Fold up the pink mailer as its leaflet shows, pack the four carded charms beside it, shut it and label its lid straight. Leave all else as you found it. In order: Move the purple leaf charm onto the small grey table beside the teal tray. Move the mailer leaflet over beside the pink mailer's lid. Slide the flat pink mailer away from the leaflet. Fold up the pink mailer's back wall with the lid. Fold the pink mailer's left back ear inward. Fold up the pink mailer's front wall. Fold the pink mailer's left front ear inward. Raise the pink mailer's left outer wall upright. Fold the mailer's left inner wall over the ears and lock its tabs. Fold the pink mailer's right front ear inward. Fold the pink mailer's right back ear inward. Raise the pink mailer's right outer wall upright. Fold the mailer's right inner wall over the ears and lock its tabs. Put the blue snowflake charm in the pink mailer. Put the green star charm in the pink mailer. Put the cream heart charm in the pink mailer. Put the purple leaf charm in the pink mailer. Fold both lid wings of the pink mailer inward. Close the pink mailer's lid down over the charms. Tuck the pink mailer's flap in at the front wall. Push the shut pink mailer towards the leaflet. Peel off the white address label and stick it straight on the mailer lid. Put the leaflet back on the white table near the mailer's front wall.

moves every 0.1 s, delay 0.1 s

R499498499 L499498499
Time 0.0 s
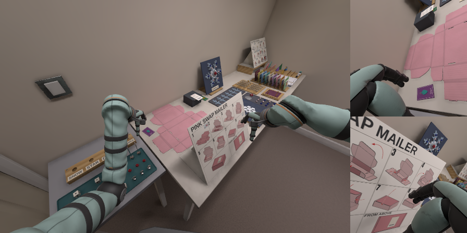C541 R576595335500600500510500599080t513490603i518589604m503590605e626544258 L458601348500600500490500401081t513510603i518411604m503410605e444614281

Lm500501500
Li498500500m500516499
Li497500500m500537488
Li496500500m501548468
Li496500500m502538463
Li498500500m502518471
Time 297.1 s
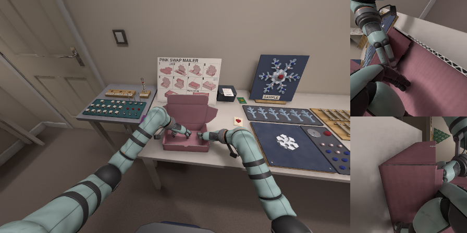C545 R536630343496576565401491505019t513525604i518558605m503556605e580620250 L504631342502598518400501506061t510495605i516422605m503421605e439609284

hold
Rt503520493i499484495m500494498
Ri499483494m500493498
Rt503521492i499482494
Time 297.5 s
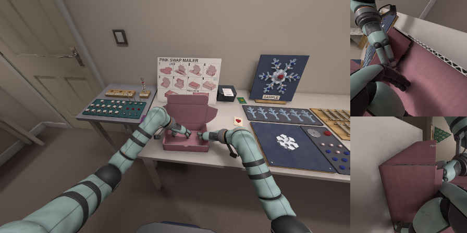C545 R536630343497576565401491506018t513526604i518557605m503556604e580620250 L504631343502598518400501506061t510495605i516422605m503421605e439609284

R501502499504498502500t503522491
R500502499505497503500t504523491i500482494
R500502499505498501500t504525490m501494498
R500503499506500500500t504526489i500482493
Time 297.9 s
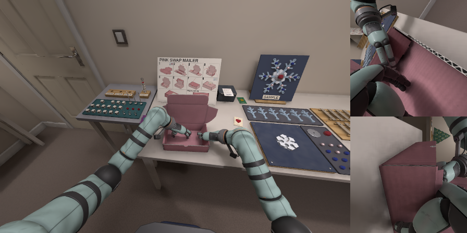C545 R536630343496575566401490505016t513525604i517555605m503554604e580620250 L504631343502598518400501506061t510495605i516422605m503421605e439609284

R501504499507501499500t503527488
R501504499508501498500t503528487i499483493m500495498
R501505499507501498500t502528487i499483493m500493497
R500505499506501498500t502530486i499482492m500491497
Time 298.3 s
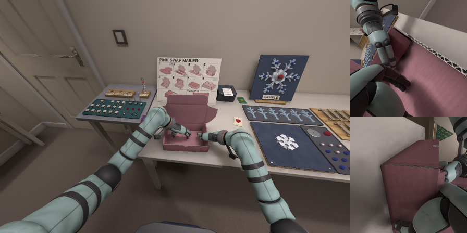C545 R536629343500572569400494507012t515527604i518551604m504552604e579621248 L504631343502598518400501506061t510496605i516422605m503421605e439609284

R500505499507502498500t502530485i498482492
R500505499507501498500t503531484i498482492m500492497
R500505499506500499500t503532483i498483492m500492496
Rm500493497
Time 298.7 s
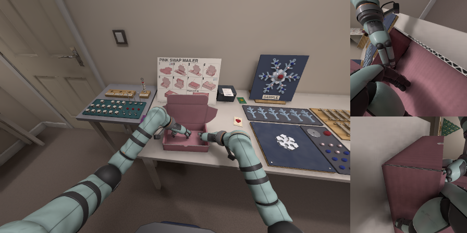C545 R537630343507571570401498512004t514530603i515545602m504547603e577622247 L504631343502598518400501506061t510496605i516422605m503421605e439609284

hold
hold
R501505499505492506500t502525488i501488495m500496498
R502504498505488511500t501521492i502492497m500497499
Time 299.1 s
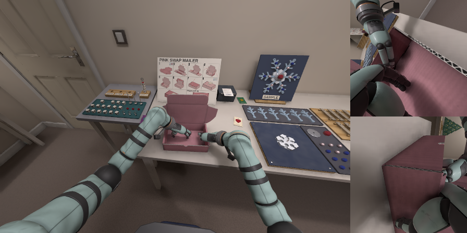C545 R537630343506571570401498511004t514529604i515545603m504546603e577622247 L504631343502598518400501506061t510496605i516422605m503421605e439609284

R503505498508492507500t501518493i502495498m500499499
R503506499512496502500t501517494i502497499m500501500
R502508499512499498500t500515494i500498499
R501509499510502496500t499514496i500499500m500501501e485510482
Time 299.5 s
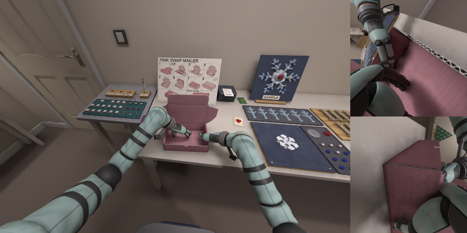C545 R537629343500568574400493507006t516527605i518544603m504546603e580622247 L505631343502598518400501506061t510494605i516421605m503421605e440609285

R500510499509504494500t498512496i500499500m500501501e483510482
R499509499510505494500i500499499e490508484
R499508500509505495500t499510497e496506486
R499508501507504496500t500509497e499504489
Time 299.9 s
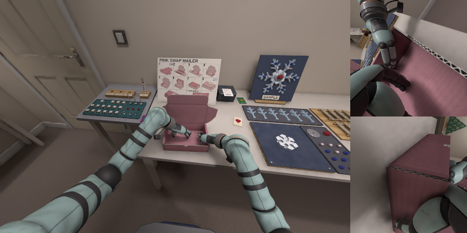C545 R537630343514563576401502516006t514529604i518547604m504549604e574624244 L504631343502598518400501506061t510495605i516422605m503421605e439609285

Rm500500499
Ri499497499
Rt500507498
Rm500499500
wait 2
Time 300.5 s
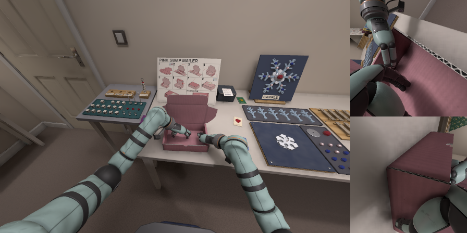C545 R537629343517563576402504518007t514530604i517548604m504550604e574624244 L504631343502598518400501506061t510496605i516423605m503421605e439609285

R498504502498499501500t500504499i500499500
R498501502490498503500t500501500i500501500m500500499
R497495502488497505500t501499500m500501500
R496489500485497505500t501499500i500502500m500503500
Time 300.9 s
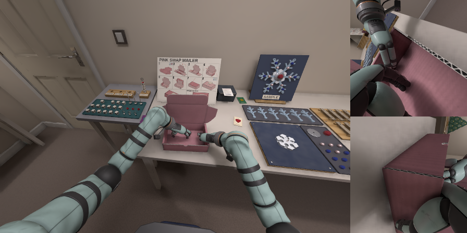C545 R537630343513572569401502515008t513528604i517548604m504549604e575623247 L504631343502598518400501506061t510496605i516423605m503421605e438609284

R495483498483499504500t501499499i500503500m500504500
R495477497483500504500t500500499i500504500m500504500e503484527 L497510501
R495473497482500503500t500494499i500510501m500509501e504481529 L497499500
R495472497481499503500t499487499i500516501m500514501e506477531 L496483499
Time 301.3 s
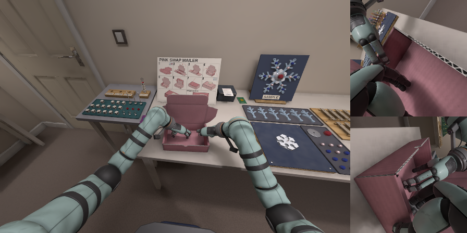C545 R535622341507587549401500514018t514522605i517552604m504553604e578617257 L504631342502598518400501507063t511497605i516422605m503421605e438609284

R496474497482499503500t499486499 L498462499i501499500m500499500
R500476495483501502500t499491500 L496450497
R515476492485504502500t500497500 L482455496498497500500t500501500
R532475491488506503500 L466465496495494500500
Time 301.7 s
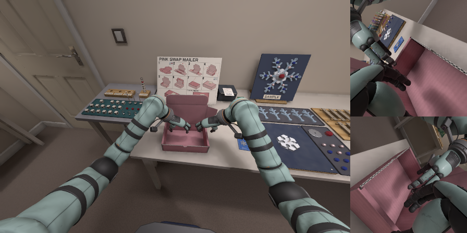C545 R535612337504597524401500515044t513510604i517566605m504566605e582606268 L502615341501598518400500506066t512500605i517421605m503421605e436604287

R539476491489508503500t500501500i501501500 L456474496494492500500e467490502
R540476491489508503500 L451479496494491499500e464492497
R540475491489508502500 L448482496493491499500e462490495
R538476491490508502500 L447482495493491500500e461487494
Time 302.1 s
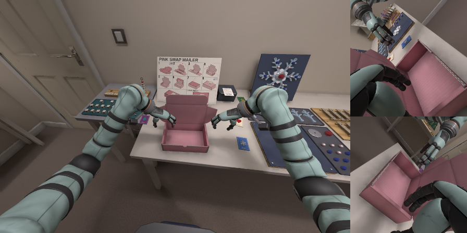C545 R552601333501600508404499526044t513511604i518567605m504567605e596596269 L482604339500600510400501493067t512501604i518421605m503421605e421599289

R523486494494505501500 L448482495493491500500e462485492
L452483496494492500500
L469490498496495500500
L489497499
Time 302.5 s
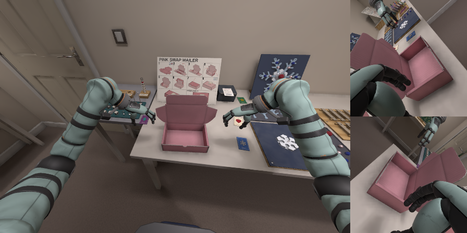C545 R560596331500600500405500532044t513511604i518567605m504567605e604590268 L461597338500600501402500481067t512501604i518421605m503421605e405592286

hold
hold
hold
hold
